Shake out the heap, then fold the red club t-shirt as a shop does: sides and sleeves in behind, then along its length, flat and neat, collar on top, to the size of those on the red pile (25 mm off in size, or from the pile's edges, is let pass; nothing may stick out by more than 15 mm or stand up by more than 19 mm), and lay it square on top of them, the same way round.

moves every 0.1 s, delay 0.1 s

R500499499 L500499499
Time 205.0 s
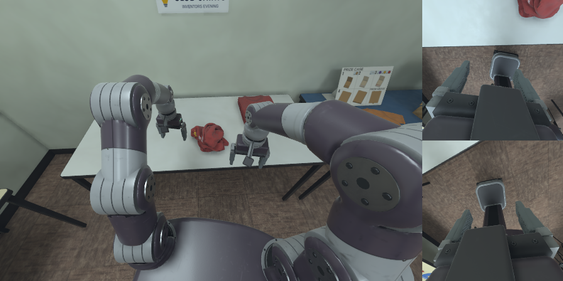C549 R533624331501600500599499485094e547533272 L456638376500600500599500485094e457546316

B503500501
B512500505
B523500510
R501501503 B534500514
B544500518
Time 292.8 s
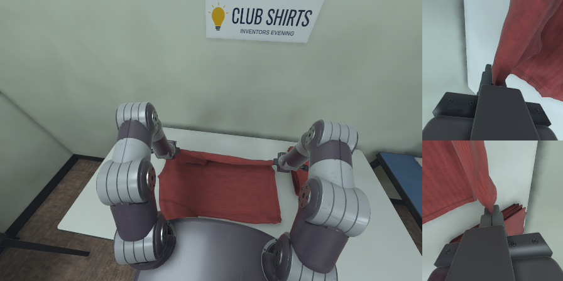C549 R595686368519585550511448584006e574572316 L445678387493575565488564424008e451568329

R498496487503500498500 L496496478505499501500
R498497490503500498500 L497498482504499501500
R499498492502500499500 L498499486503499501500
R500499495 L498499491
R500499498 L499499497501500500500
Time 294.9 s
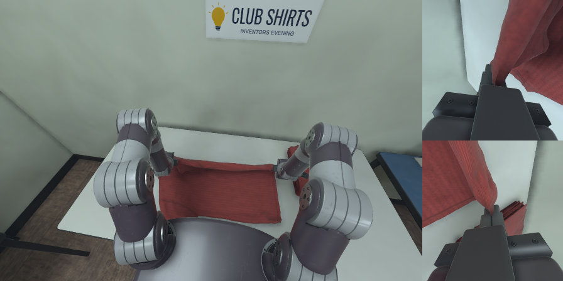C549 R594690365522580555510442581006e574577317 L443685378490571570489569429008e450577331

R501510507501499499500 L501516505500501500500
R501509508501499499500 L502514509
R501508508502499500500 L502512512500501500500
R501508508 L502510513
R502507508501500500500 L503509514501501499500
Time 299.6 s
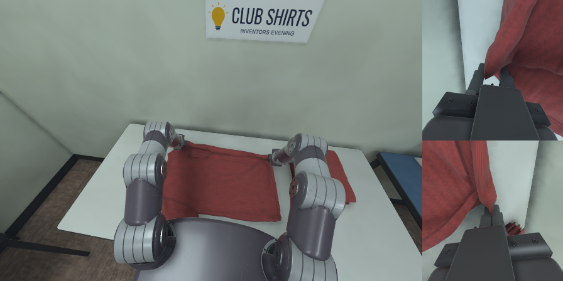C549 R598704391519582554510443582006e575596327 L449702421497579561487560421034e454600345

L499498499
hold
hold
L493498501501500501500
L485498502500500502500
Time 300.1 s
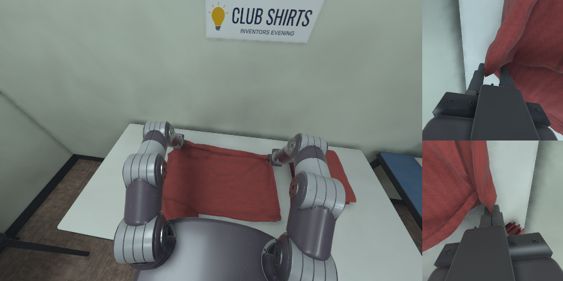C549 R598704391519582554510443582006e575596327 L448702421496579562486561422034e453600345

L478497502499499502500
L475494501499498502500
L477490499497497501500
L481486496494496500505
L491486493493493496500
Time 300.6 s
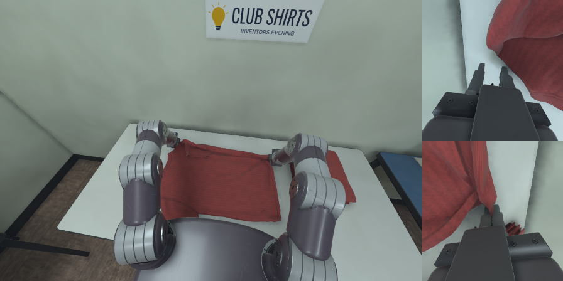C549 R598704391519582554510443582006e575596327 L437698421492582557488556418039e448597344

L501488490492489492503
L506490489492487490500
L507490489493486491504
L509491488492486492500
L510491487491486492505
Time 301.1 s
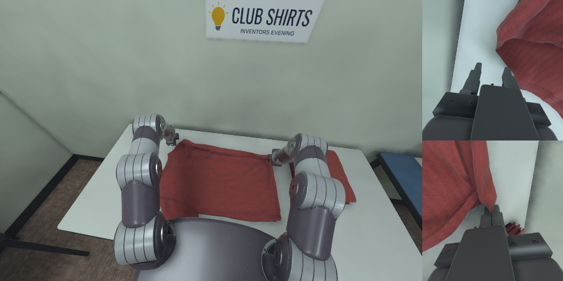C549 R598704391519582554510444582006e575596327 L439693416494590543517544412046e449590344

L513491487492487492500
L515490486492487492505
L516490484491486493500
L518492483490486494504
L519493483490486495500
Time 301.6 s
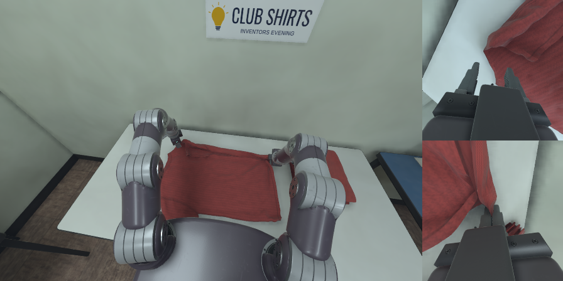C549 R598704391519582554510443582006e575596327 L448689408498596527546525414060e453584343

L519495483490486495504
L520498484490486496500
L519500484490486497500
L518503486491487498500
L516505488492489499504
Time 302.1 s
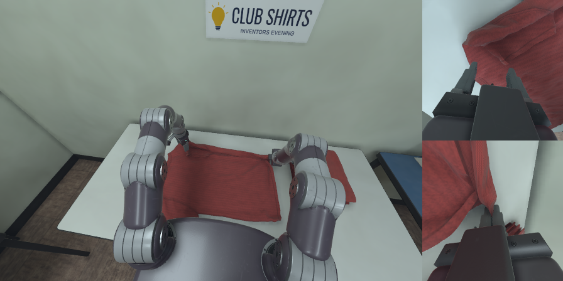C549 R598704391519582554510443582006e575596327 L458688400499600509568507427064e458584343

L514507489493492499500
L511507491494493499500
L506504495
hold
hold
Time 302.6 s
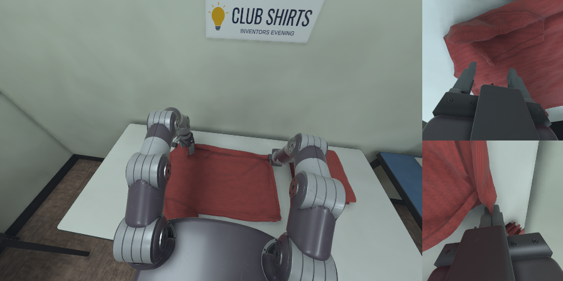C549 R598704391519582554510444582006e575596327 L463691397500600500575500434068e461587344

hold
L500506500500493500496
L501514501500487500492
L501518501500485500500
L501517501500484500496
L501517500500485500500
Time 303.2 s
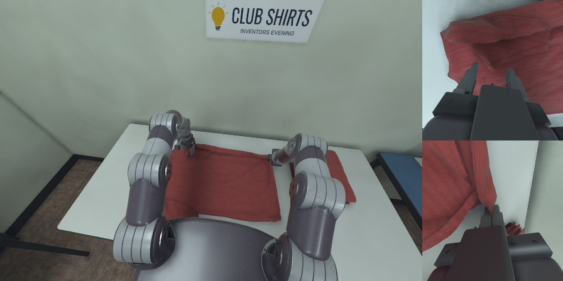C549 R598704391519582554510444582006e575596327 L463698397500600500587500450056e461594346

L501515500501486500500
L501509500501491500500
hold
hold
hold
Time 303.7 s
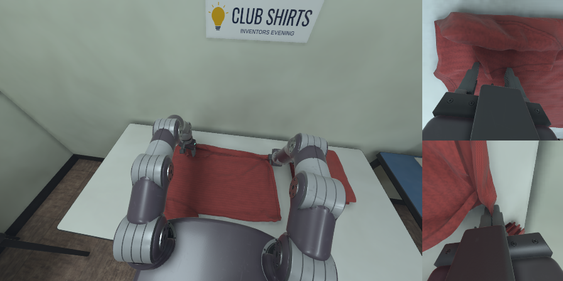C549 R598704391519582554510443582006e575596327 L464703398500600500594500465056e462598347

L499500499
L499502499
L500504499
L500504499
L500503499
L500503499
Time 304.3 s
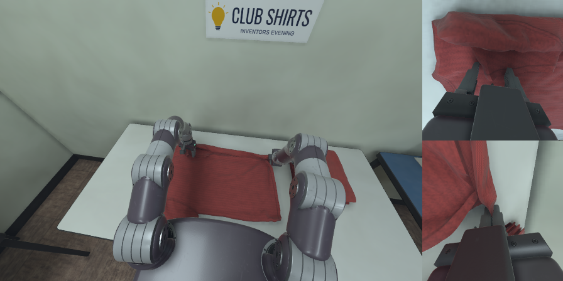C549 R598704391519582554510444582006e575596327 L464705398500600500594500465056e462600347

L500504499
L500504499
L499502499
hold
L500500498
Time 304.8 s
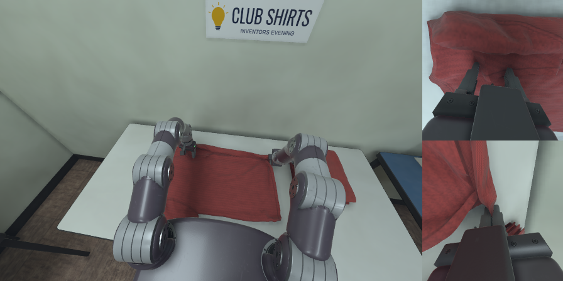C549 R598704391519582554510443582006e575596327 L464707398500600500594500465056e462601347

hold
L500499499
hold
L500499499500500500490
hold
hold
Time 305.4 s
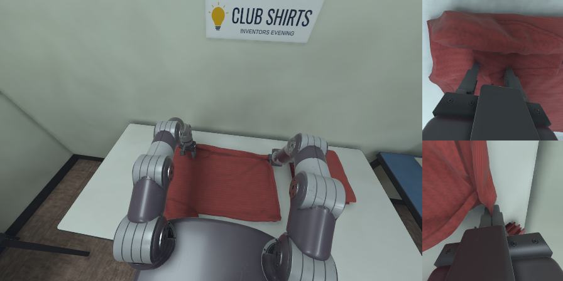C549 R598704391519582554510443582006e575596327 L464707398500600500594500465046e462601347

hold
L499499499500500500490
hold
hold
hold
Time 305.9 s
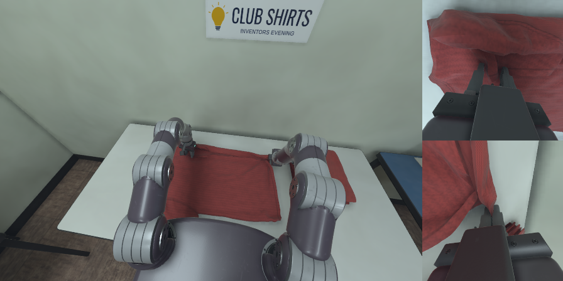C549 R598704391519582554510443582006e575596327 L464707398500600500594500465036e462601347

L500500499500500500490
L500500499500500500490
hold
hold
L500499499500500500490
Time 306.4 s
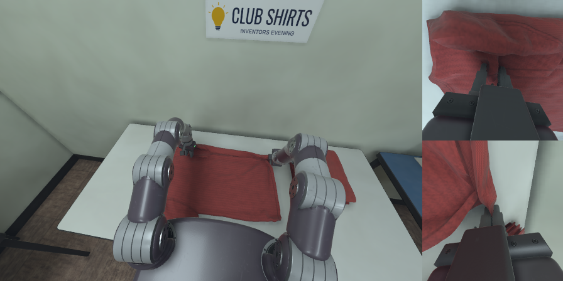C549 R598704391519582554510443582006e575596327 L464707398500600500594500465026e462602347

L500499499500500500490
hold
hold
L499499499500500500492
L499499499500500500492
L499500499500500500503
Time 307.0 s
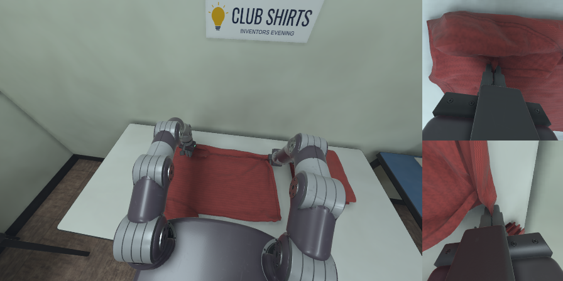C549 R598704391519582554510443582006e575596327 L464707398500600500594500465007e461601347

L500500499
L500499499500500500495
L500499499500500500495
hold
hold
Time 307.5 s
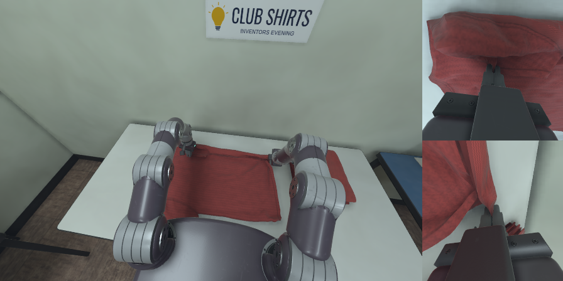C549 R598704391519582554510443582006e575596327 L464707398500600500594500465004e461602347

hold
L499499499500500500490
hold
hold
L500500499
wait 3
L499491498
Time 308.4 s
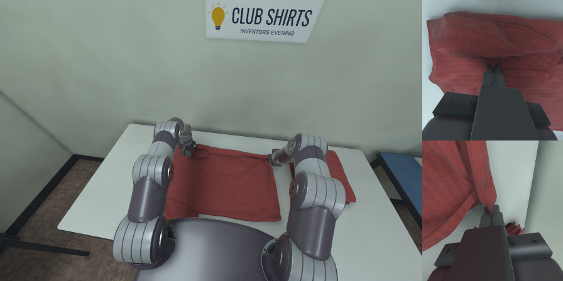C549 R598704391519582554510443582006e575596327 L464707398500600500594500465004e461602348

L499483497
L500479496
L500481496
L500488497
hold
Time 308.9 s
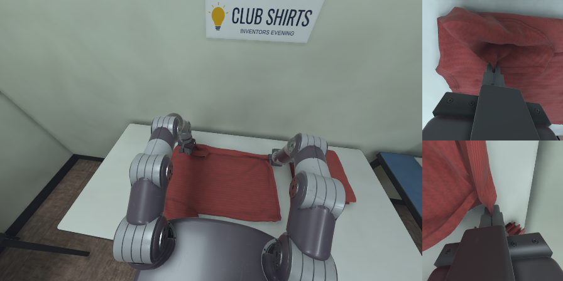C549 R598704391519582554510443582006e575596327 L464699397500600500594500465004e461593346

hold
L499499500
hold
hold
R500497499500500500518
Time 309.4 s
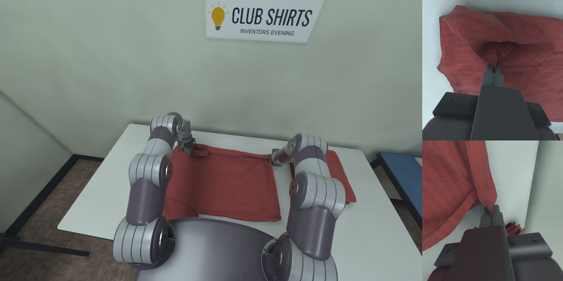C549 R598704391519582554510444582006e575596327 L464699397500600500594500465004e461594346

R502495499500500500529
R508495498
R515494496500500499500
R521492494498501499500
R522491493496502500508
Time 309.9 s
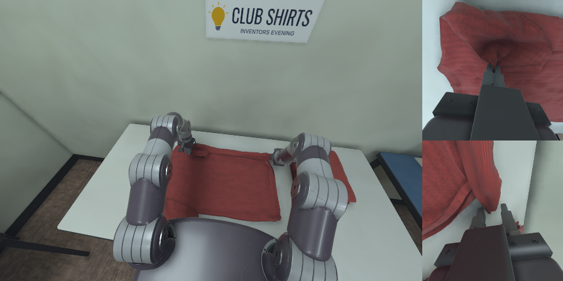C549 R603702390520582554510444582035e578594325 L464699397500600500594500465004e461594346

R516486493492504503500
R509479493487506506506
R498478493486506509500
R490480494486505510504
R483485496488505509500
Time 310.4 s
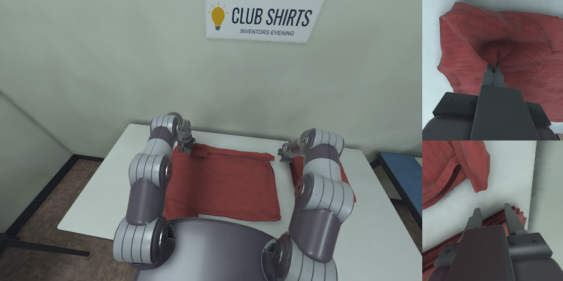C549 R608693386515592535522462590053e580586325 L464699397500600500594500465004e461594346

R480489497490504507503
R481492498493503505500
R484494499495503503500
R491497499497502502500
R497499499499500501500
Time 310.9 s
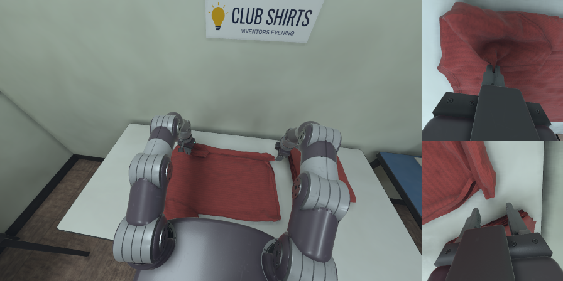C549 R599689385508598520531478592056e576585326 L464699397500600500594500465004e461594346

hold
R500499499
hold
hold
R499498498
hold
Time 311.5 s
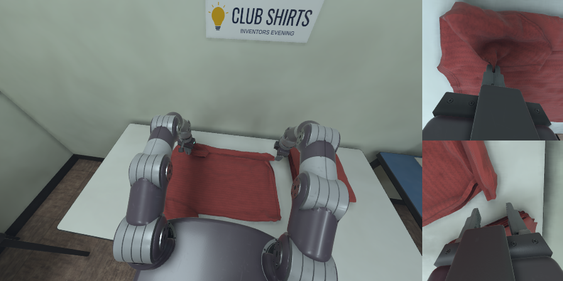C549 R599689385507598520531479593056e576585326 L464699397500600500594500465004e461594346

R499498498
hold
hold
R500501500500504501497
R500503500499507502492
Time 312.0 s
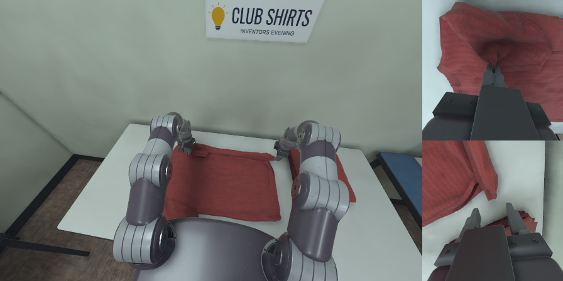C549 R598689385507598520532479592056e576585326 L464699397500600500594500465004e461594346

R500505500499509502500
R499506500499512503494
R499507501498514503500
R500509501498515503494
R500510502499516503500
